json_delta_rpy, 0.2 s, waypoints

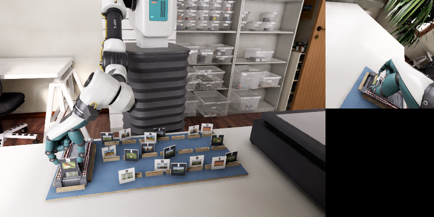R 526 -408 98, 0 0 -100, -13 -99 0, 27, tips 16 17 125, 15 75 125, 7 44 68, -10 41 61, -22 40 55. Base. Camera 1065 -333 460, -86 31 -39, 33 94 2

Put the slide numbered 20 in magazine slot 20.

{"arm": {"position": {"x": 0.5, "y": 0.3, "z": -18.4}, "grip": 0.13, "thumb": {"thumb_x": 0.0, "thumb_y": 4.1, "thumb_z": -0.3}, "index": {"index_x": 0.4, "index_y": -3.9, "index_z": -0.5}, "middle": {"middle_x": 0.0, "middle_y": 0.0, "middle_z": 0.3}, "ring": {"ring_x": -0.2, "ring_y": -0.2, "ring_z": 0.1}, "little": {"little_x": 0.4, "little_y": 0.0, "little_z": 0.0}}, "base": {"forward": -0.1, "left": -0.2, "turn_left": 0.0}}
